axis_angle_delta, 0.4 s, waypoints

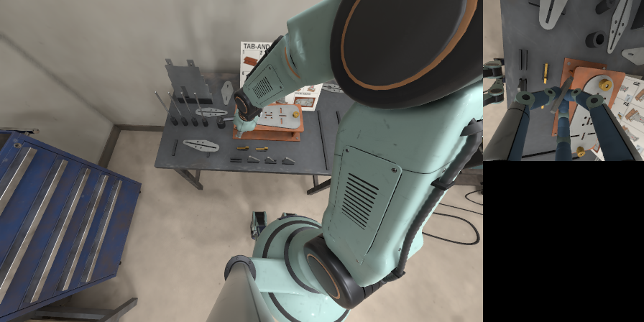R 409 228 917, 23 11 -97, 92 -34 19, 3, tips 0 -13 146, 4 5 146, -8 5 145. Base. Camera 29 213 1500, 37 2 -93, 5 -100 0

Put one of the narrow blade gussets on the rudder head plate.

position: 2.9 -1.1 0.1; rotation: -0.33 -0.13 0.93 32.8; gripper: 0.0; thumb: 0.0 0.9 -0.5; index: -0.9 -0.8 -0.7; middle: 0.9 -0.5 -0.6
base: 0.0 0.0 0.0
